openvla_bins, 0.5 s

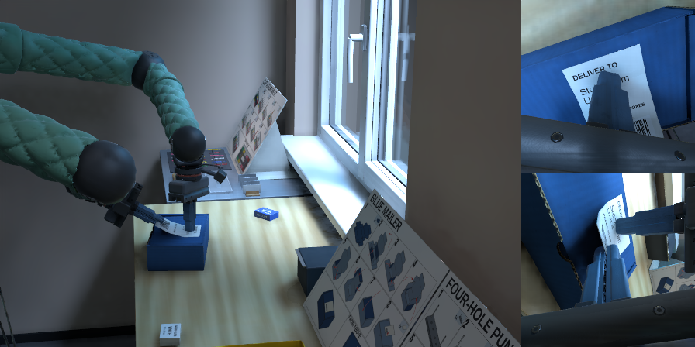R -255 117 1987, 87 47 15, 50 -83 -25, 0. L -176 131 1994, 0 98 20, -50 17 -85, 0. Base. Camera 798, 0 -95 -30

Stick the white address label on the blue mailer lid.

128 128 128 128 128 128 33 128 131 129 128 128 128 0 128 128 128
